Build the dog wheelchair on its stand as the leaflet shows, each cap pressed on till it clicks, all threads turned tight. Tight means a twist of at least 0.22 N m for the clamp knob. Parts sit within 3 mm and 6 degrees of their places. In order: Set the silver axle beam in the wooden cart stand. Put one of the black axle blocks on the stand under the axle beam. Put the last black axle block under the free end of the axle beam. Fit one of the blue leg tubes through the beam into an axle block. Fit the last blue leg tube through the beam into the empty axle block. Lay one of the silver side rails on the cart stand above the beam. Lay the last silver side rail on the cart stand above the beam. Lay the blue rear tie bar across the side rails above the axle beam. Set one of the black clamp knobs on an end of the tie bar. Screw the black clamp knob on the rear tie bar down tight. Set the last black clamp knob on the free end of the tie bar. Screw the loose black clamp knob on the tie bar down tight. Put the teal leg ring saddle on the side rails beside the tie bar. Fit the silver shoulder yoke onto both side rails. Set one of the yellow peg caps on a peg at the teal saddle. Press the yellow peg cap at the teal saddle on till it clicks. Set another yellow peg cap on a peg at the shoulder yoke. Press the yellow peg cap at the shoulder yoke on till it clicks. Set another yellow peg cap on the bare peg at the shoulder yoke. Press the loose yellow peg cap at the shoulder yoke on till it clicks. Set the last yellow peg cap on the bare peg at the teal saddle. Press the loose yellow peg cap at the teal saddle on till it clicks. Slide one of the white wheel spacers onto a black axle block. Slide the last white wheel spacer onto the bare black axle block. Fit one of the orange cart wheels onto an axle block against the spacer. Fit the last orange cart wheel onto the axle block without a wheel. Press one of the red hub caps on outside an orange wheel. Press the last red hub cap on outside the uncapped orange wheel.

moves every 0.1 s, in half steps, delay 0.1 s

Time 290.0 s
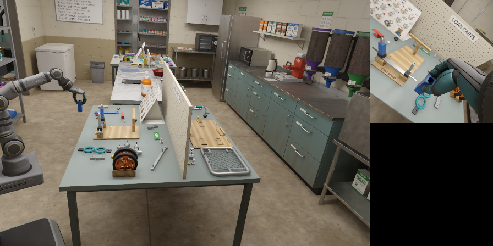C523 R352638632497598518599500517017t512523605i517553605m504553606e269623575

hold
R520500511
R539502527
R567502546
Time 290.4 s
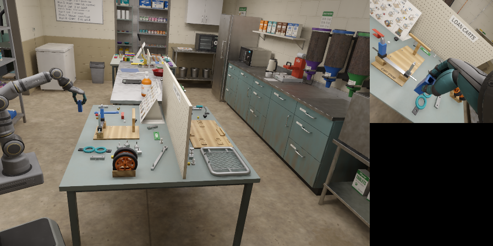C523 R353638633497598517599500517017t512523605i517553605m504553606e271623576

R583504559
R592506566
R591508564499502498500
R575514551
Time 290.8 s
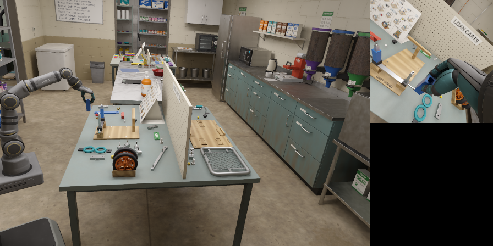C523 R366639642496598517599501517017t512523605i517553605m504553606e285624587

R555516538
R530512520
R515506509
hold
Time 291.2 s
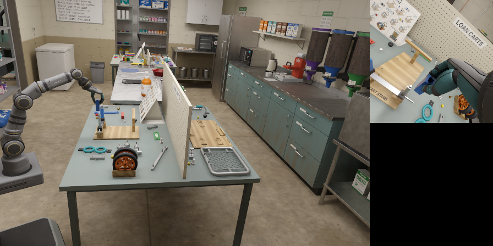C523 R374641648497599517599500516017t512523605i517553605m504553606e292626592

hold
hold
Rt502514496
hold
hold
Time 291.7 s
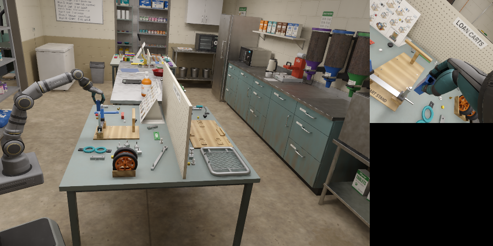C523 R375641649498599517599500516017t513523605i517553605m504553606e292626592

hold
R497502514501496502500
R494508528502494504500
R493516531502492504500
